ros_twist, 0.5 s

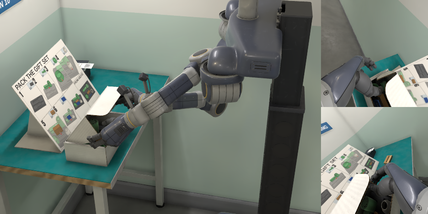R 509 -20 135, 93 16 -34, 13 -99 -10, 0, tips 16 38 124, 24 52 125, 7 52 125, -10 43 56, -22 42 51. L 488 207 151, 72 -49 -48, -36 -87 35, 60, tips 15 -9 124, 24 -84 125, 6 -84 125, -10 -40 66, -21 -39 60. Base. Camera -47 1458 1057, 21 -83 -52, -97 -23 -3

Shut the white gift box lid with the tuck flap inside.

right_twist: {linear: {x: 0.000, y: 0.000, z: 0.000}, angular: {x: 0.00, y: 0.00, z: 0.00}}
right_gripper: {position: 0.000}
right_thumb: {thumb_x: 0.000, thumb_y: 0.000, thumb_z: 0.000}
right_index: {index_x: 0.000, index_y: 0.000, index_z: 0.000}
right_middle: {middle_x: 0.000, middle_y: 0.000, middle_z: 0.000}
right_ring: {ring_x: 0.000, ring_y: 0.000, ring_z: 0.000}
right_little: {little_x: 0.000, little_y: 0.000, little_z: 0.000}
left_twist: {linear: {x: -0.066, y: -0.017, z: 0.130}, angular: {x: 0.42, y: 0.21, z: -0.53}}
left_gripper: {position: 0.060}
left_thumb: {thumb_x: 0.000, thumb_y: 0.000, thumb_z: 0.000}
left_index: {index_x: 0.000, index_y: 0.000, index_z: 0.000}
left_middle: {middle_x: 0.000, middle_y: 0.000, middle_z: 0.000}
left_ring: {ring_x: 0.000, ring_y: 0.000, ring_z: 0.000}
left_little: {little_x: 0.000, little_y: 0.000, little_z: 0.000}
cmd_vel: {linear: {x: 0.000, y: 0.000}, angular: {z: 0.000}}
